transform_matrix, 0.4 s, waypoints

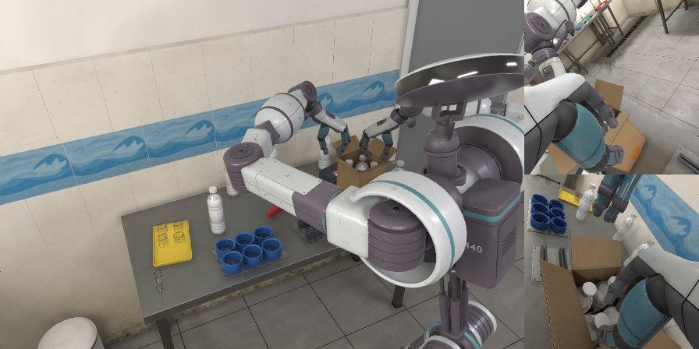R 499 -445 1068, 0 0 -100, 83 55 0, 33, tips 22 24 152, 31 78 154, 5 77 154. L 569 -265 1139, 0 -1 -100, 71 71 -1, 29, tips 21 -33 153, 29 -83 155, 5 -82 155. Base. Camera -284 819 1942, 64 -54 -55, -67 -74 -5
right matrix: -0.551 0.834 0.001 0.499 0.834 0.551 0.000 -0.445 0.000 0.001 -1.000 1.068; gripper: 0.033; thumb: 0.022 0.024 0.152; index: 0.031 0.078 0.154; middle: 0.005 0.077 0.154
left matrix: -0.707 0.708 -0.004 0.569 0.708 0.707 -0.007 -0.265 -0.002 -0.008 -1.000 1.139; gripper: 0.029; thumb: 0.021 -0.033 0.153; index: 0.029 -0.083 0.155; middle: 0.005 -0.082 0.155
base: 0.000 0.000 0.000

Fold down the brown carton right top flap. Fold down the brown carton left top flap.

right matrix: -0.551 0.835 -0.003 0.499 0.835 0.551 0.001 -0.445 0.002 -0.002 -1.000 1.138; gripper: 0.029; thumb: 0.021 0.033 0.153; index: 0.030 0.082 0.154; middle: 0.006 0.082 0.154
left matrix: -0.707 0.708 -0.004 0.569 0.708 0.707 -0.007 -0.264 -0.002 -0.008 -1.000 1.139; gripper: 0.028; middle: 0.006 -0.083 0.155
base: 0.000 0.000 0.001
